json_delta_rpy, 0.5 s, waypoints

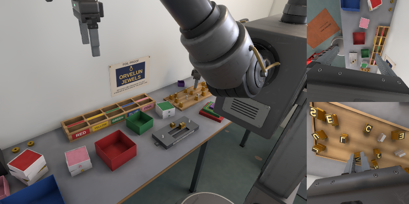R 552 -430 54, 0 0 -100, -42 91 0, 17. L 447 401 527, 0 0 -100, 96 -27 0, 110. Base. Camera -70 665 703, 57 -60 -55, -70 -71 4

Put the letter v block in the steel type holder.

{"right": {"position": {"x": -38.9, "y": 87.7, "z": 34.6}, "rotation": {"roll": 1.3, "pitch": 0.8, "yaw": -23.9}, "grip": 0.00}, "left": {"position": {"x": -0.5, "y": 0.4, "z": -0.1}}, "base": {"forward": -0.1, "left": 0.0, "turn_left": 0.0}}
